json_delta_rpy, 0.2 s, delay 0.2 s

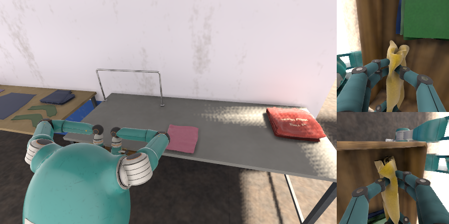R 303 55 776, -37 1 -93, -93 0 37, 8, tips 0 -12 144, 12 11 147, -12 14 146. L 303 187 776, -38 1 -93, 93 0 -38, 7, tips 0 10 144, 12 -14 146, -12 -13 148. Base. Camera -334 -500 1683, 80 23 -55, 24 -97 -6

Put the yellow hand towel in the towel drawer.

{"right": {"position": {"x": 11.4, "y": 0.3, "z": -11.0}, "rotation": {"roll": -0.1, "pitch": -2.1, "yaw": 0.0}, "grip": 0.00}, "left": {"position": {"x": 10.7, "y": 0.1, "z": -11.3}, "rotation": {"roll": 0.1, "pitch": -2.1, "yaw": 0.0}, "grip": 0.00}}
